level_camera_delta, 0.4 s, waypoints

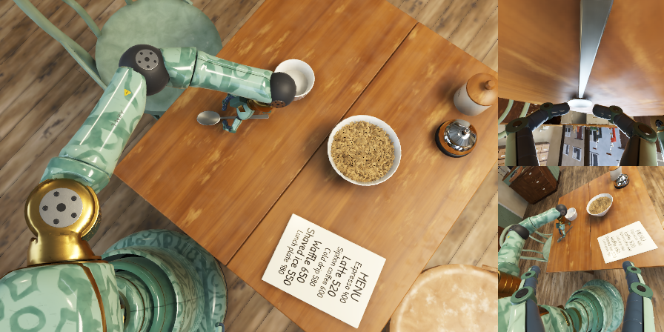R -2 570 -91, 16 65 75, 75 41 -52, 83, tips 0 -50 96, 0 49 97. L -64 884 336, -68 74 -3, 5 0 -100, 21, tips 0 16 84, 0 -16 85. Camera 896, -1 97 25, 100 1 0

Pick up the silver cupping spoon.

R499499500500500500500 L498514500500500501500i500500500
